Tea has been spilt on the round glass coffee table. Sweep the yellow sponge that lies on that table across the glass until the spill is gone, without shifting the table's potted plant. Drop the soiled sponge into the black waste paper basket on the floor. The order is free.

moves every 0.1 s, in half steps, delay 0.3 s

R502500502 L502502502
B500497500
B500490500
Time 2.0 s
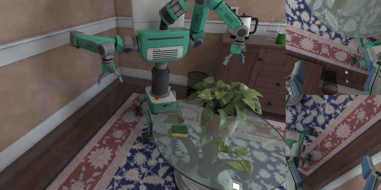C531 R450625493500600500402500480116e390572553 L659615542500600500402500480116e602513580

B499480500
B499470500
B499460500
B499452500
B499444500
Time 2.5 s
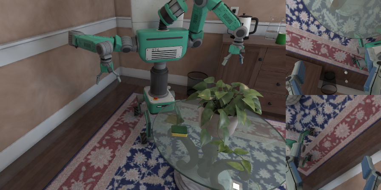C531 R446624492499600500402500480116e386572552 L655615541499600500402499480116e598513580

B498439500
B498434499
B498431499
B498428500
B498427500
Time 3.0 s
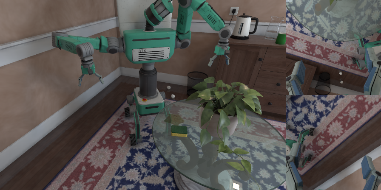C531 R418625487500600500402500480116e361573548 L628615536500600500402500480116e573513575

B498428500
B498430499
B498434499
B499439499
B499446500
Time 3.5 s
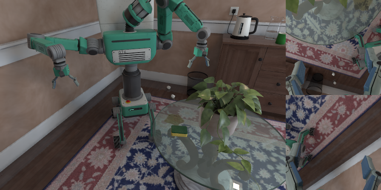C531 R381625481500600500402500480116e325573542 L591614529500600500402500480116e537513568

B499453501
B499461502
B499471500
L514512496 B500482499
B500491499
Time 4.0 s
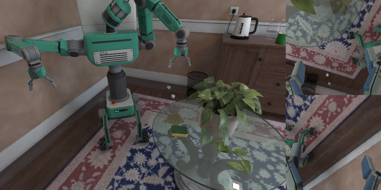C531 R350625477502600500402501480116e296571535 L560613525502600500402501480116e509513562

hold
hold
hold
hold
hold
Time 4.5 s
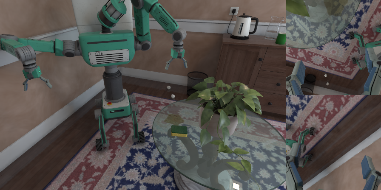C531 R346624475500600500402500480116e289569532 L556615523500600500402500480116e503514559

hold
hold
hold
R502502498
hold
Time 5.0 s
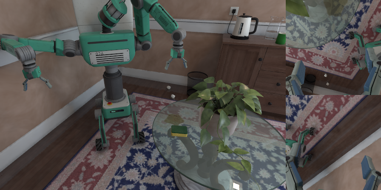C531 R346625475500600500402500480116e288570533 L555614523500600500402500480116e502514560

L500510492498496500474
L494524472496488500500
L488540450492478498500
L482554432490470496500
L478562424488464496500e472520474
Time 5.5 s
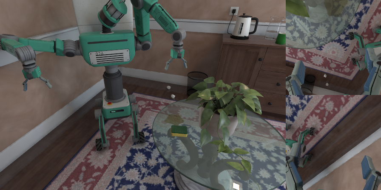C531 R346625475500600500402500480116e288570533 L555615522500600499402500478116e502514559

L476564420486462494500e484516480
L480562418486462494500e484518478
L482562420486464492500e480522474
L484562420486464492500e480526470
L486562420488462492500e472534466
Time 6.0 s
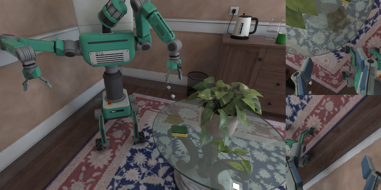C531 R346625475500600500402500480116e288570533 L550629505506599491413501451090e502520550

L488562422488462490500e462542460
L490564422490464490500e454550458
L494562422490464488500e452556458
L498564424490462488500e448566458
L502562424490462488500e446572460
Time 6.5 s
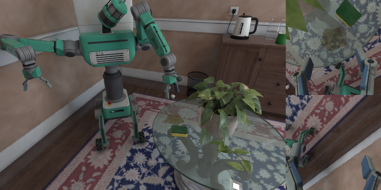C531 R346625475500600500402500480116e288570533 L546644485518597485434501425090e502531537

L504562426492464488500e448578462
L506562426494464486500e456584464
L506564426494462486500e462588468
L506560430494464486500e476586472
L506552438496470488500e488576478
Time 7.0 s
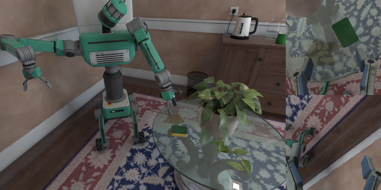C531 R346625475500600500402500480116e288570533 L546659466533594487462501408090e495552524

L506540454498478490500e494556486
L506522474498488494500e492522496
Le484496504
hold
hold
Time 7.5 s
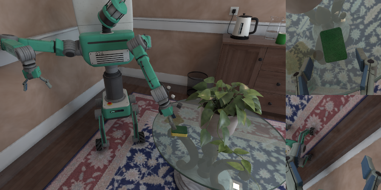C531 R346625475500600500402500480116e288570533 L547672451545589495487501401090e496575515

hold
hold
L502508498
hold
L502508498
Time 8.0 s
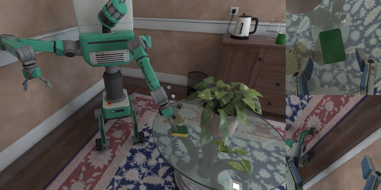C531 R346625475500600500402500480116e288570533 L547672451545589494488500401090e496576515

hold
hold
L512522498
L522538496e516506496
R504502498 L530550496e524512496
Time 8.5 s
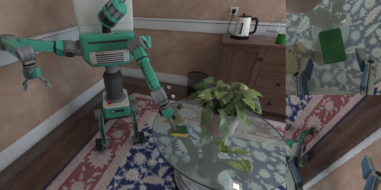C531 R346625475500600500402500480116e288570533 L547672451545589495488500401090e496577515

L530550496e522514496
L526548498e516516496
L522542496e506514498
L514528496
hold
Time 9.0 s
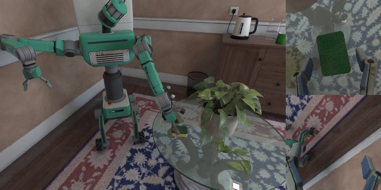C531 R346625475500600500402500480116e288570533 L553681450545589495488500401090e503582513

L502504498
hold
L502504498500500500460
L500504498500500500460
L500504498500500500460
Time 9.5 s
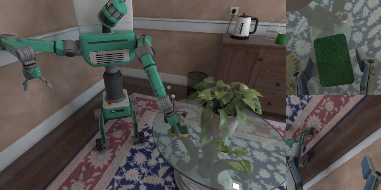C531 R346625475500600500402500480116e288570533 L555685450545589495488500401090e507587513

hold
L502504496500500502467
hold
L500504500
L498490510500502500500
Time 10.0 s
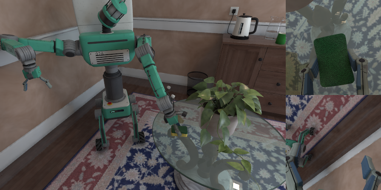C531 R346625475500600500402500480116e288570533 L555685450545589494488500401052e507587513

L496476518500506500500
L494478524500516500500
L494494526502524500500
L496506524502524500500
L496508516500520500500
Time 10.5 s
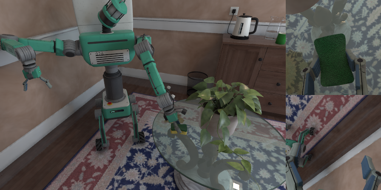C531 R346625475500600500402500480116e288570533 L554681453545589493485499401052e505582513

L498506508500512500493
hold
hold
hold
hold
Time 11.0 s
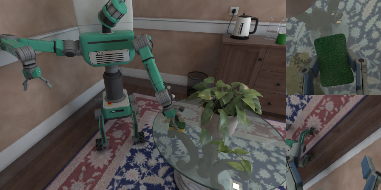C531 R346625475500600500402500480116e288570533 L553681458543589486469500405055e504574515

hold
L502520504
L506534514
L514534536
L520520556
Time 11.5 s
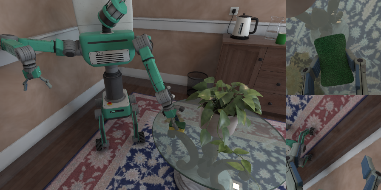C531 R346625475500600500402500480116e288570533 L553681458543589486469500405050e504574515

L524510572
L528510578
L530510578
L530510580
L528508580
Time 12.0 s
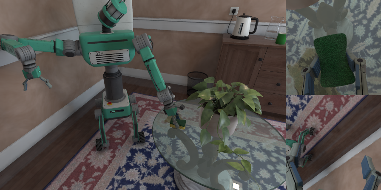C531 R346625475500600500402500480116e288570533 L557686470543589485469499405050e504573515

L526508580
L514508578
L494508572
L462508554
L438508530
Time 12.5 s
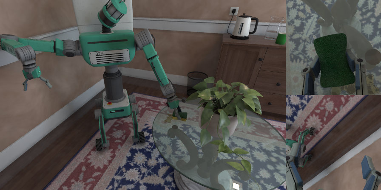C531 R346625475500600500402500480116e288570533 L563686490543589485469499405050e506567516

L434508492
L444508460
L458508434
L466508424
L472508418e476498506
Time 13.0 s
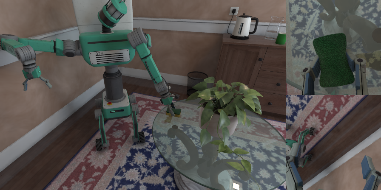C531 R346625475500600500402500480116e288570533 L552686497544589486469500405050e496565518

L474506416e482500504
L476506416
L472504418
L474488426
L478468440500502502500e496468510
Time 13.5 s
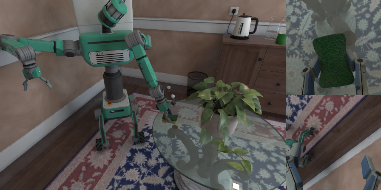C531 R346625475500600500402500480116e288570533 L544686479544589486469500405050e493568517

L492446482500504504500e508430520
L504436530500508506500e506402534
L514444574502514506500e502396542
L518460598504516508500e502402546
L526468606504516508500
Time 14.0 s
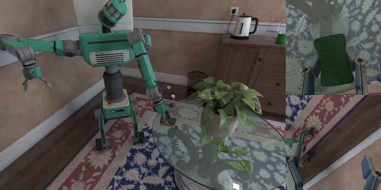C531 R346625475500600500402500480116e288570533 L540678467542590486468500405050e495566517

L532468606504514508500
L542468602504514508500
L550468600506516508500
L560470594506516508500
L566470590506514508500
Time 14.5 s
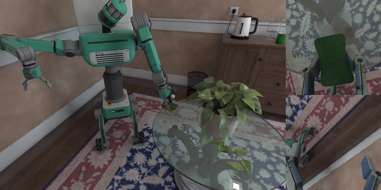C531 R346625475500600500402500480116e288570533 L545666492534592482455500411050e502545526

L572470586506514508500
L574470582506514508500
L566474572506512506500
L554480558504510504500
L532490532502506502500
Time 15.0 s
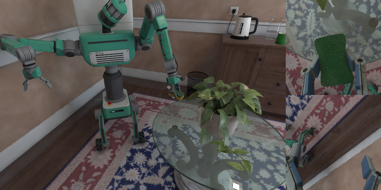C531 R346625475500600500402500480116e288570533 L561657517525595482443500418050e523531539

L512498512
L502502498502500500500
hold
hold
hold
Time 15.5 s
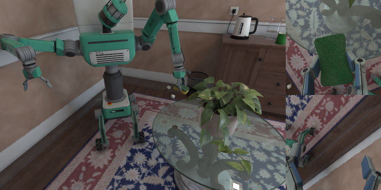C531 R346625475500600500402500480116e288570533 L570653527521596482438499421050e540525554

B499504505
B497512515
B495523527
B492533537
B490541547
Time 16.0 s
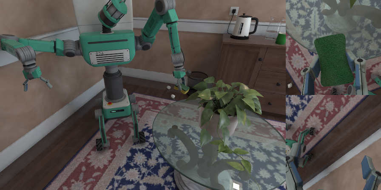C531 R347625474501600500402501479116e289570532 L571653529522596483439500421050e540525554

B488548556
B486554565
B483560572
B482565577
B482569581
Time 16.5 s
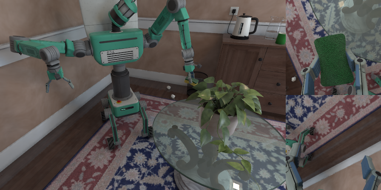C531 R386625471500600500407500464116e315569520 L598653560524596487452500412050e562525578

B482571583
B480570584
B479568584
B479565582
B480562578
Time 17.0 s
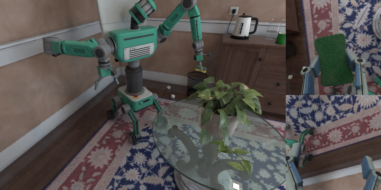C531 R454624481499600500421500439116e368571509 L633654626526596494479499402050e589524630

B482559572
B485554565
B488548557
B490540547
B492531537
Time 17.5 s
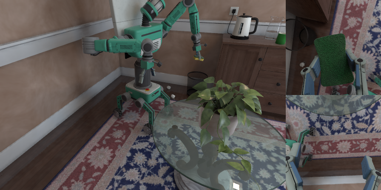C531 R512625507500600500440500420116e423573511 L644653696527596501506500400050e600523688

B495522526
B497512515
hold
hold
hold
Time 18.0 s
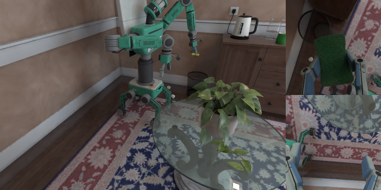C531 R539624528500600500452500412116e453573520 L644654733527596505520499402050e601523722

hold
hold
R500500504 L510526516 B500500500
L520550530500500498500
L532574544500500496500
